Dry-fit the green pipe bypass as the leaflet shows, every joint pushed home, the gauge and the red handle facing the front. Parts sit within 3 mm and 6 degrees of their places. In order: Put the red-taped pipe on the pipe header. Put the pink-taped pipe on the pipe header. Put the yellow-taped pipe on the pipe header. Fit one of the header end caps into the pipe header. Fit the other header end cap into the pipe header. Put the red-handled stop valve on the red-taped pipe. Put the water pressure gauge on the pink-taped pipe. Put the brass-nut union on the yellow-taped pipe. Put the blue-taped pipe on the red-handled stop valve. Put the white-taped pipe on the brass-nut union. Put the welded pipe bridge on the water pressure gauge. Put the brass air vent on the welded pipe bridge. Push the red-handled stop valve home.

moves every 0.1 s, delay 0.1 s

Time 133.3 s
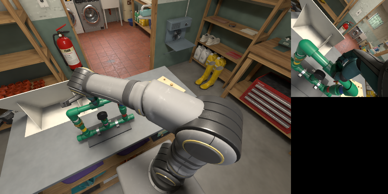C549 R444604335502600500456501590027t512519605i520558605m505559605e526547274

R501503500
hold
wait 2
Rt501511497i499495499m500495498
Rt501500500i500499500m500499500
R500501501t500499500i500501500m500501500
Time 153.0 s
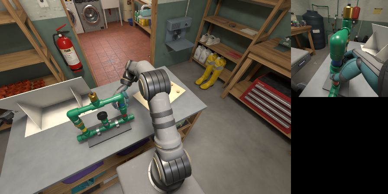C549 R469632347523576440407500464036t513515605i520563605m505564605e507567320

Rt501517496i499490498m500491498
R501499500500502501500t501518496i499489498m500491498
R501499500500505501500
R501499500500509500500
R501500501500513500500i499490498
R502500501500515500500
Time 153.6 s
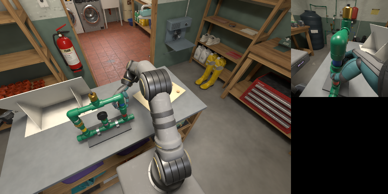C549 R469632347520577439405499468033t513516604i520562605m505563605e508566320

R502500501500517500500
R502500500500516500500
R502500500500515500500
R502500500500512500500
R501499501500508500500
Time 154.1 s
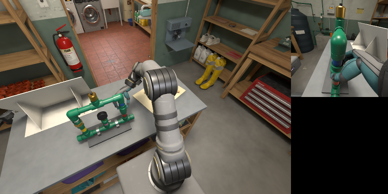C549 R469632347506576436401500490033t513516604i520562605m505563605e511562316

hold
hold
R501500500
hold
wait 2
R500499501t501511498i499494499m500495499
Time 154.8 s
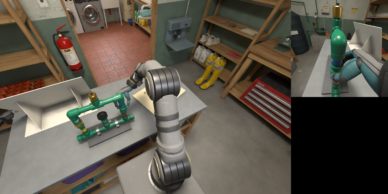C549 R469632347502576436400500497034t513516604i520562605m505563605e512560315

Rt500502500i500499500m500499500
R500498501t500499500i500501500m500501500
Rt500499500i500501500m500501500
R500498501t500498500i500502500m500502500
R500497503t500498500i500502500m500503500
R500492508t500492500i500508500m500507500
R501485513t500492500i500509500m500508500
R501478519
